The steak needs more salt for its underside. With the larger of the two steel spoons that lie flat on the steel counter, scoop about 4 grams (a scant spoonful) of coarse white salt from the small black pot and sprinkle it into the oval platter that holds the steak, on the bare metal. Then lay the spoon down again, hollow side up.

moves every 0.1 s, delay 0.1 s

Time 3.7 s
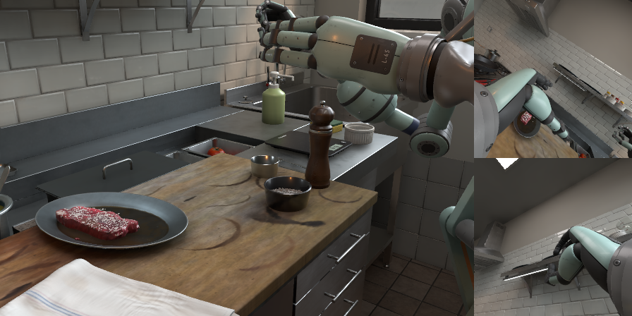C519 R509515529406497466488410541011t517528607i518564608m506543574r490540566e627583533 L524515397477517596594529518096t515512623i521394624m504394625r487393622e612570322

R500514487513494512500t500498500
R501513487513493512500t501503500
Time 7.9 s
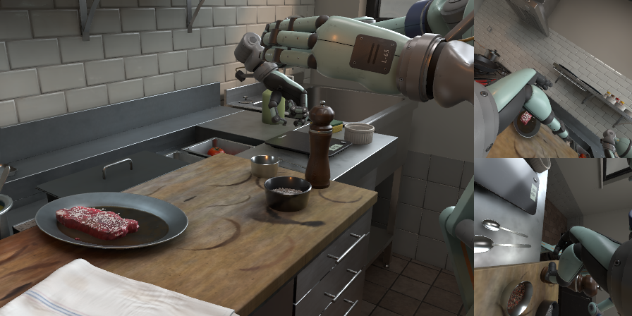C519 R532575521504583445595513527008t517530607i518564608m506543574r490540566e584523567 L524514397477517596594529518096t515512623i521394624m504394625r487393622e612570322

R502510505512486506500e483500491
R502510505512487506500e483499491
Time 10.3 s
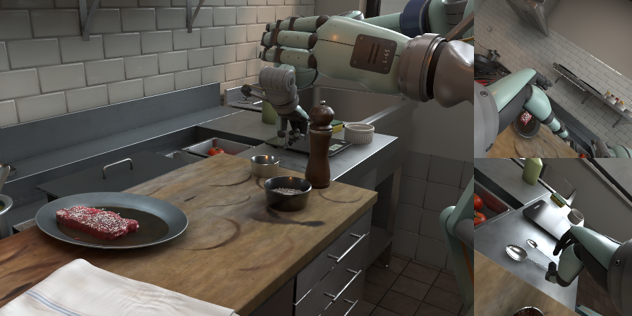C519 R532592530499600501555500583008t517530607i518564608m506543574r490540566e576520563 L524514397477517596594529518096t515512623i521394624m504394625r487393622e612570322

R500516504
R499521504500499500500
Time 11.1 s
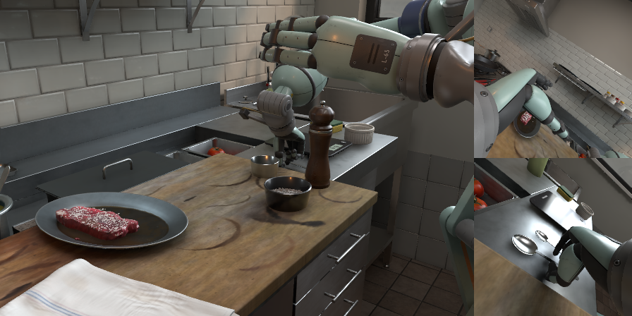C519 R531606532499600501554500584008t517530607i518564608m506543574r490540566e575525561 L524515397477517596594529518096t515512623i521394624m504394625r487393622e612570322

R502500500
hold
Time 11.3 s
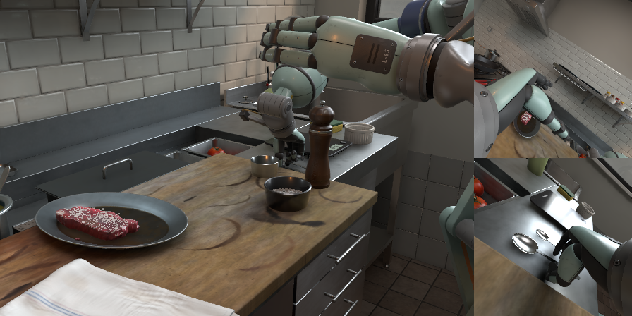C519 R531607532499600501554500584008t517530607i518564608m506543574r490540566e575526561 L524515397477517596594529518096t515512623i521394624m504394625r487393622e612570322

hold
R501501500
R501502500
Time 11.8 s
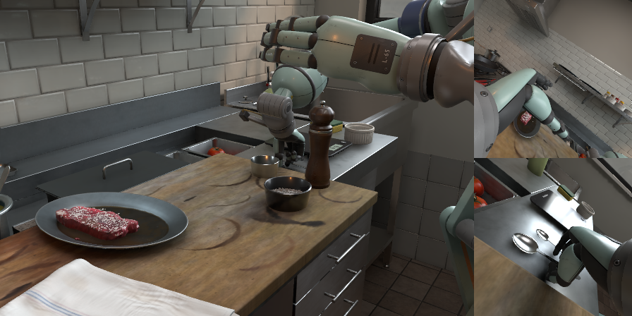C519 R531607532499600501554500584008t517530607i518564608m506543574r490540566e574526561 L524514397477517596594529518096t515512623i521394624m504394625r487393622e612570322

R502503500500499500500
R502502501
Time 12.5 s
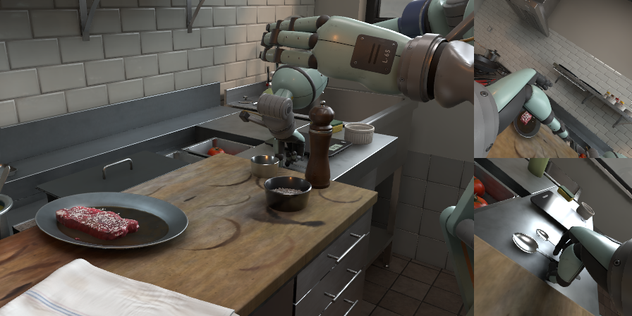C519 R531607532499600502553499585008t517530607i518564608m506543574r490540566e574526560 L524515397477517596594529518096t515512623i521394624m504394625r487393622e612570322

R501501500t500501500i499499500
R501501498t501504498i501497498m500500499r500500499
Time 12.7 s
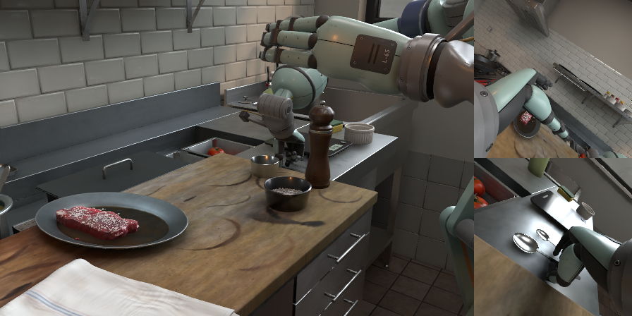C519 R531607532499600502553499585008t517530607i518563608m506543574r490540566e574526560 L524515397477517596594529518096t515512623i521394624m504394625r487393622e612570322

R500501498t501506497i501495497m500500497r500500497
R501502499t501507497i501494497
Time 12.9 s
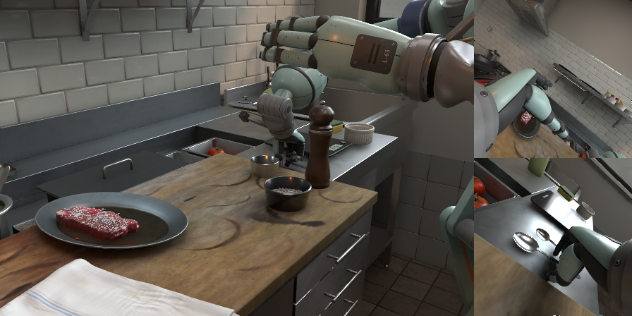C519 R530607532499600502553499585005t518532606i518562607m506543574r490540566e574526560 L524514397477517596594529518096t515512623i521394624m504394625r487393622e612570322

Rm500500497r500500497
R502501500t499496502i499503502m500500502r500500502
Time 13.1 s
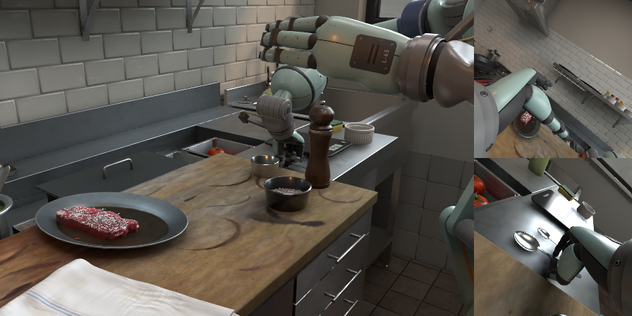C519 R530608531499600501553499585000t518537604i519559605m506543571r490540563e574526560 L524515397477517596594529518096t515512623i521394624m504394625r487393622e612570322

R501501501t499494503r500500503
Rt499493503i499505503m500500502
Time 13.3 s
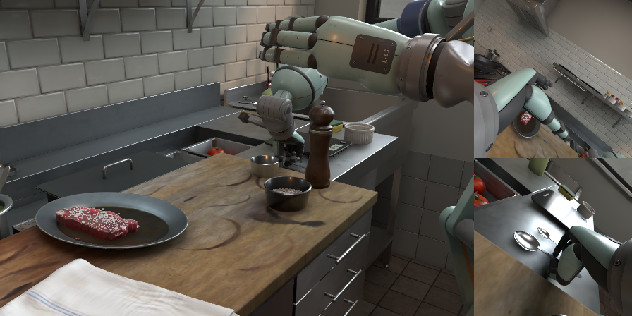C519 R530608531499600501553499585000t518536604i519559605m506543572r490540564e574526560 L524514397477517596594529518096t515512623i521394624m504394625r487393622e612570322

Ri499505503m500501502
R502502500t500495502i499504503
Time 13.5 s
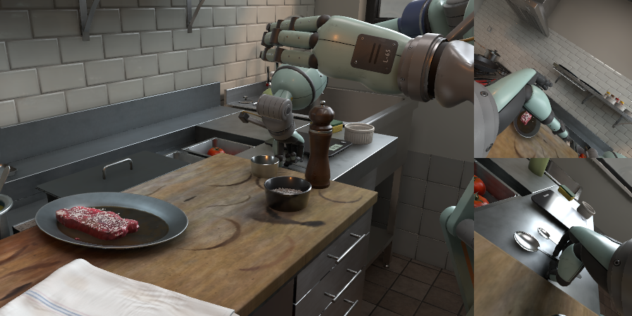C519 R530607532498600502553500585004t517533606i518561607m506543573r490540566e574526560 L524514397477517596594529518096t515512623i521394624m504394625r487393622e612570322

Rt500496502i499504503
hold
Rt500500501i500500501
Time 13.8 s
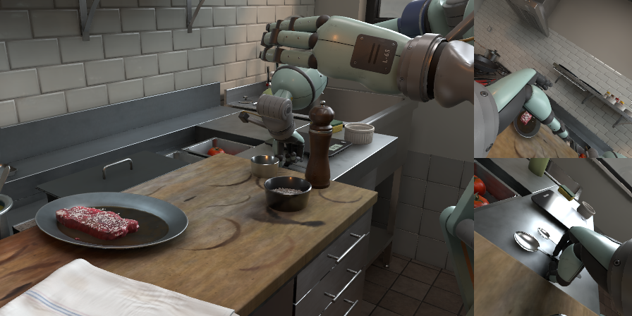C519 R530607531498600502553500585006t517531606i518562607m506544574r490540566e574526560 L524515397477517596594529518096t515512623i521394624m504394625r487393622e612570322

Rt500503499i500497499m500500498r500500498
R502502501t501505498i501496498m500500497r500500497
R502501501m500500497
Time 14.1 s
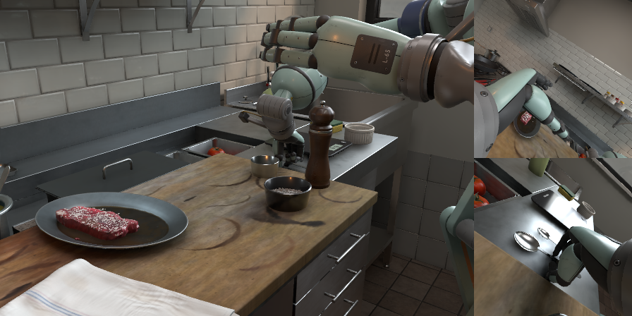C519 R530607531498600502553500585005t517532606i518561607m506544573r490540565e574526560 L524514397477517596594529518096t515512623i521394624m504394625r487393622e612570322

Rm500500497r500500497
Rt500501500i500498500m500500497r500500497
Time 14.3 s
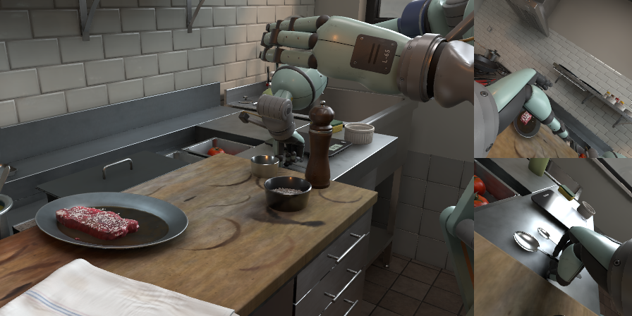C519 R530608532499600501553500585001t518535605i519559606m506544572r490540563e574526560 L524515397477517596594529518096t515512623i521394624m504394625r487393622e612570322

Ri500499501m500500497
Ri500499501m500500497r500500497
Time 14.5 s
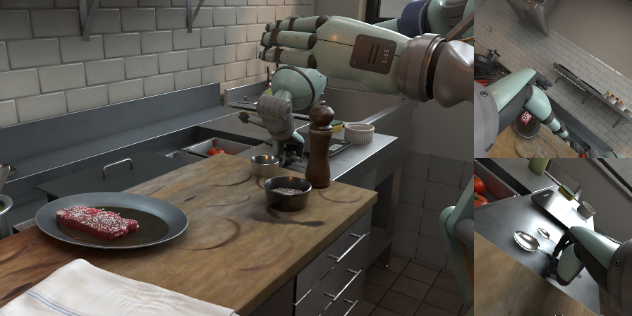C519 R530608532499600501553499585000t518536604i519558605m506544570r490540562e574526560 L524515397477517596594529518096t515512623i521394624m504394625r487393622e612570322

R501498500t500502500i500499501m500500497
R501495500i500498500m500500497r500501498
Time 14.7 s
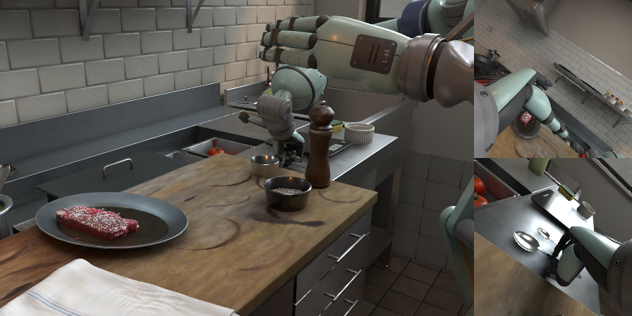C519 R530608532499600501553499585000t518536605i519557606m506544568r490540560e574526560 L524514397477517596594529518096t515512623i521394624m504394625r487393622e612570322

R501492500r500501498
R501490500t500502500i500498500m500501498
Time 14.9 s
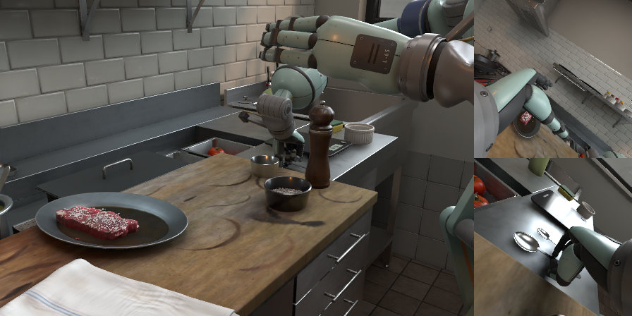C519 R530607532499600501553500585000t518537605i519557607m506544566r490540559e574526560 L524514397477517596594529518096t515512623i521394624m504394625r487393622e612570322

R502487500r500501499
R502485501i500498499
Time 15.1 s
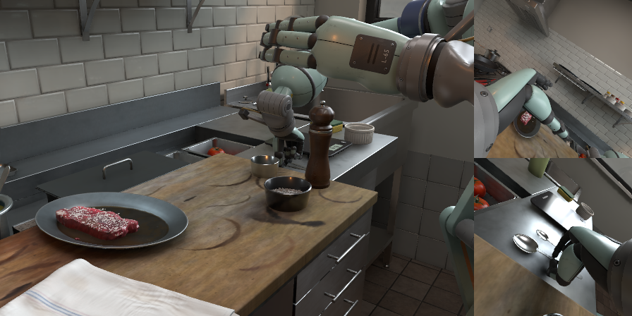C519 R530605531499600501553500585000t518537605i519557607m506544565r490541558e574525561 L524515397477517596594529518096t515512623i521394624m504394625r487393622e612570322

R501484500t500503499i501497499
R501483500r500501500
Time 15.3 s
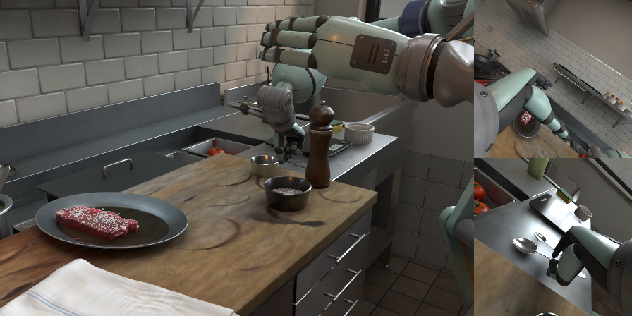C519 R530602532498600501553500585000t518537606i519557607m506545564r490542557e575524561 L524514397477517596594529518096t515512623i521394624m504394625r487393622e612570322

R501486500
hold
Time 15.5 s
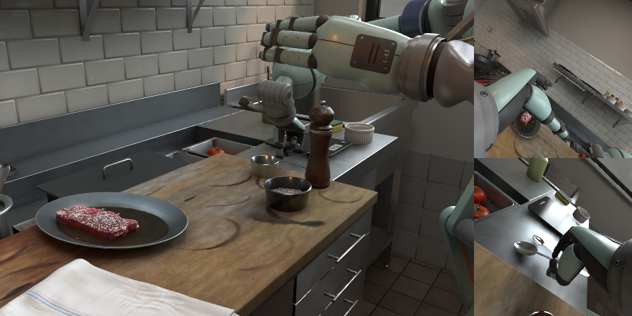C519 R530598531499600501553500585000t518537606i519557607m506545564r490542557e575523562 L524514397477517596594529518096t515512623i521394624m504394625r487393622e612570322

R502498500i500496498
hold
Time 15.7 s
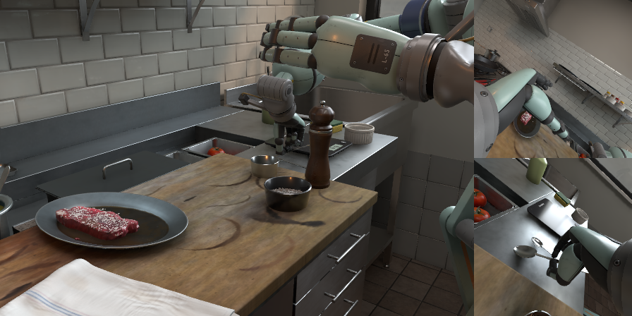C519 R530596531499600501553500585000t518537606i519556608m506545564r490543557e576522562 L524514397477517596594529518096t515512623i521394624m504394625r487393622e612570322

hold
R500487497
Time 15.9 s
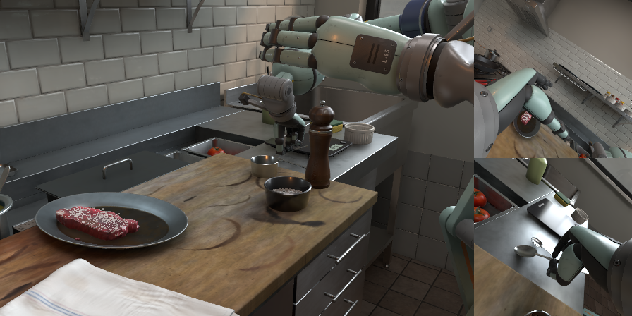C519 R530596531499600501553500585000t518537606i519556608m506545564r490543557e576522562 L524515397477517596594529518096t515512623i521394624m504394625r487393622e612570322

R498474492500498499500e484489491
R495463483499496498500e477480487
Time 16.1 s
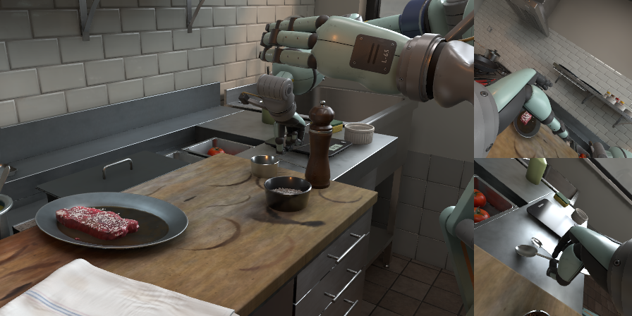C519 R530595531499600501553500585000t518537606i519556608m506545564r490543557e576522562 L524515397477517596594529518096t515512623i521394624m504394625r487393622e612570322

R492457475499495497500e471475482
R491458468500494495500e465471475 Le493499502
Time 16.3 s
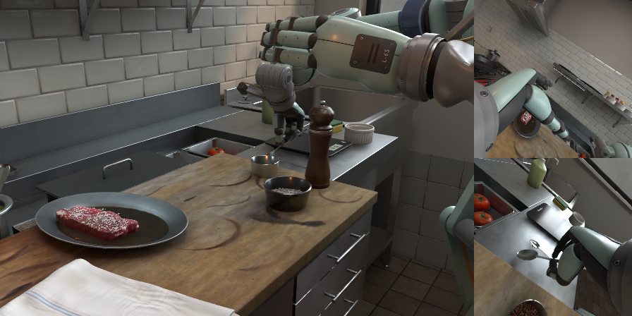C519 R529587528500600500551500586000t518537606i519556608m506545564r490543557e573517561 L524514397477517596594529518096t515512623i521394624m504394625r487393622e612570322

R491462464500493495500e462468469 Le493498502
R494465460499492495500e464467465
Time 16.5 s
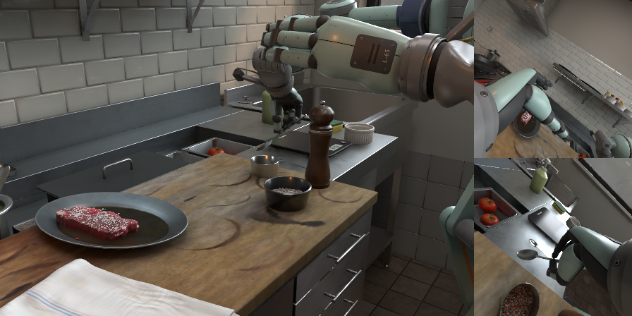C519 R527578521503600500547498588000t518537606i519556608m506545564r490543557e567511557 L524515397477517596594529518096t515512623i521394624m504394625r487393622e612570322

R498469455498491494500e465466460
R502474453498490493500e466467454
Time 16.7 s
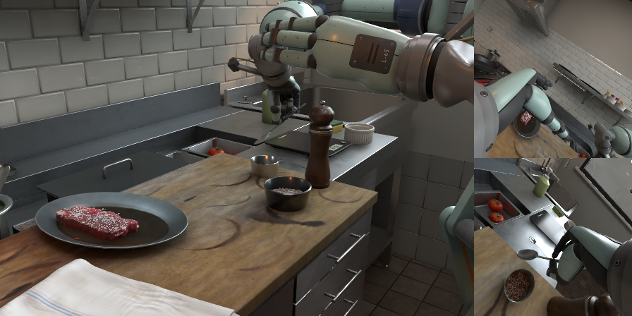C519 R525570512507600500541497591000t518537606i519556608m506545564r490543557e561503552 L524514397477517596594529518096t515512623i521394624m504394625r487393622e612570322

R506477452499490493500e470467452
R510482450498489493500e473466446
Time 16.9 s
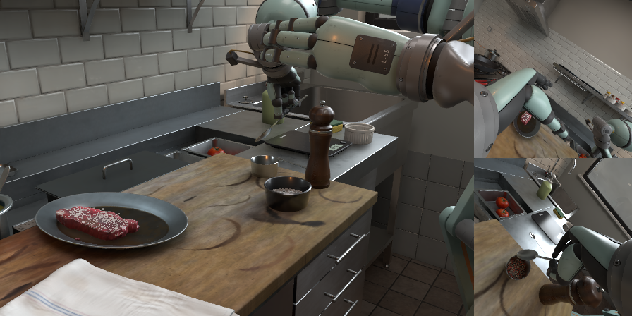C519 R525564501512599500534496594000t518537606i519556608m506545564r490543557e555495544 L524515397477517596594529518096t515512623i521394624m504394625r487393622e612570322

R514488450498489492500e477470445
R520494451498489492500e480484449
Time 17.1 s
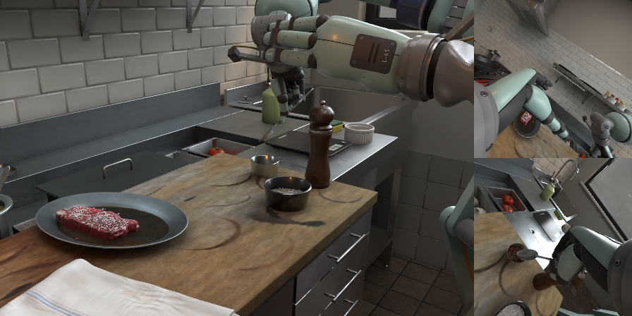C519 R527560490518598500526495597000t518537606i519556608m506545564r490543557e550487534 L524514397477517596594529518096t515512623i521394624m504394625r487393622e612570322

R524501454498489493500e482494451
R525507461498491494500e486496455
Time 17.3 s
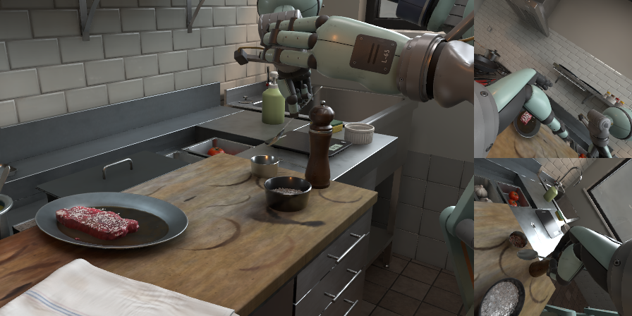C519 R531559479523597501517495598000t518537606i519556608m506545564r490543557e546481523 L524515397477517596594529518096t515512623i521394624m504394625r487393622e612570322

R522508469499493495500e488502463
R518508477499495496500e490509473
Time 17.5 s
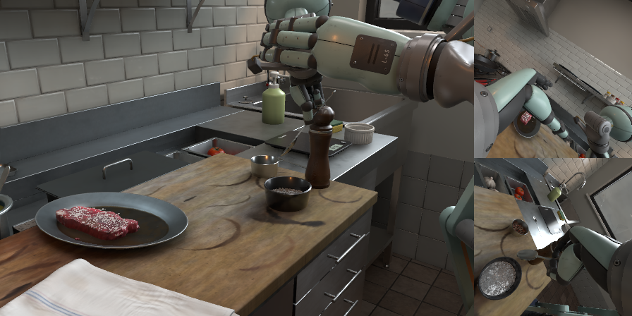C519 R537560470528596502510495599000t518537606i519556608m506545564r490543557e544479514 L524514397477517596594529518096t515512623i521394624m504394625r487393622e612570322

R514506484499496497500
R508503493499498499500
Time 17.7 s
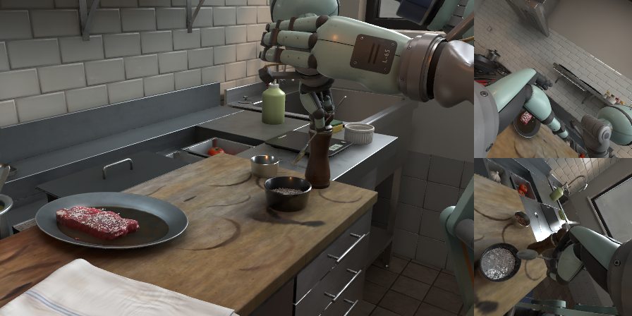C519 R541562465531595503505495600000t518537606i519556608m506545564r490543557e542480508 L524514397477517596594529518096t515512623i521394624m504394625r487393622e612570322

hold
hold
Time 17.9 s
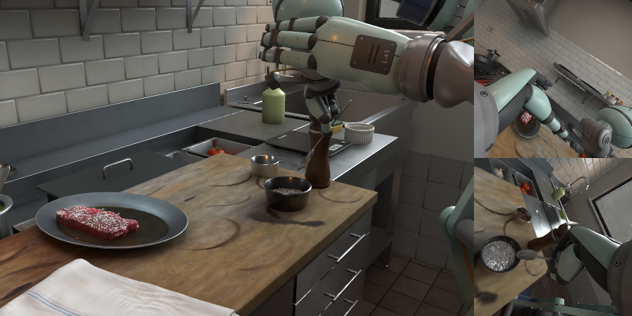C519 R542563463532595503503496600000t518537606i519556608m506545564r490543557e542480507 L524515397477517596594529518096t515512623i521394624m504394625r487393622e612570322

hold
hold
